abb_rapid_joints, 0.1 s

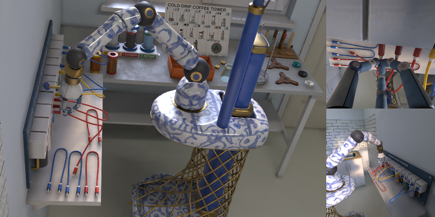R joints 11 44 45 85 -38 60 157, 587 158 189, 12 -1 -99, -40 -91 -4, 2, tips 0 -11 146, 7 5 144, -4 6 143. Torso joints 563. Base. Camera 508 1518 1253, -17 -79 -59, -98 11 14
MoveAbsJ [11.1,43.8,45.2,85.2,-38.4,60.0,156.7], vmax, fine, tool0;
g_MoveTo 1.7;
Set_thumb [0.0,-11.2,145.6];
Set_index [6.7,4.8,144.0];
Set_middle [-3.9,5.9,143.2];
Set_torso [562.7];
Set_base [0.0,0.0,0.0];

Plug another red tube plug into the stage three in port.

MoveAbsJ [11.0,44.1,45.1,84.8,-38.7,59.8,156.7], vmax, fine, tool0;
g_MoveTo 0.0;
Set_thumb [0.0,-0.8,140.0];
Set_index [-4.3,-2.2,137.0];
Set_middle [4.1,-2.1,137.6];
